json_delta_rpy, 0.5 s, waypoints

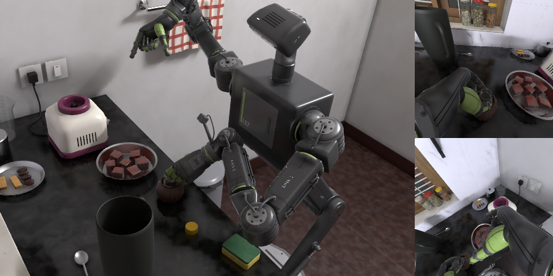R 294 -324 1248, 44 62 -65, 68 -70 -20, 72, tips 15 -12 123, 16 105 124, 6 44 75, -10 40 67, -21 39 60. L 356 -88 953, 17 -63 -76, -97 -26 0, 16, tips 15 -24 124, 15 -66 125, 6 -45 63, -10 -43 56, -22 -42 51. Camera 943 839 1870, -50 -64 -58, -81 58 6

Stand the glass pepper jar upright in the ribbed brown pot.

{"right": {"rotation": {"roll": -0.1, "pitch": 0.0, "yaw": 0.0}, "thumb": {"thumb_x": -0.2, "thumb_y": 0.3, "thumb_z": 0.1}, "index": {"index_x": 0.2, "index_y": 0.2, "index_z": 0.4}, "middle": {"middle_x": 0.0, "middle_y": 0.0, "middle_z": -0.1}, "ring": {"ring_x": 0.0, "ring_y": -0.2, "ring_z": -0.2}, "little": {"little_x": -0.3, "little_y": 0.2, "little_z": 0.2}}, "left": {"position": {"x": -0.1, "y": -0.2, "z": -2.3}, "grip": 0.02, "thumb": {"thumb_x": 0.2, "thumb_y": -5.0, "thumb_z": -1.0}, "index": {"index_x": 1.0, "index_y": 6.0, "index_z": -1.0}, "middle": {"middle_x": 0.0, "middle_y": -0.1, "middle_z": 0.0}, "ring": {"ring_x": -0.1, "ring_y": -0.3, "ring_z": -0.1}, "little": {"little_x": 0.4, "little_y": 0.0, "little_z": -0.1}}}
